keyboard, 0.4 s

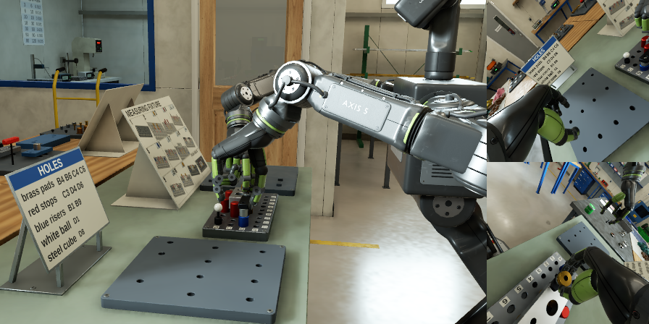R 15 312 1116, 0 100 1, 14 1 -99, 25, tips 14 26 124, 23 66 125, 6 65 125, -10 41 58, -21 40 53. L -6 243 797, 0 100 0, 95 0 -32, 28, tips 15 -17 124, 15 -77 125, 6 -43 75, -10 -40 66, -22 -39 60. Base. Camera 399, 0 22 97, 100 -2 0

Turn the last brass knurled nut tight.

R> d1 f1 e33 x15 thumb -1 1 0 ring 0 1 -1 little 0 1 -1
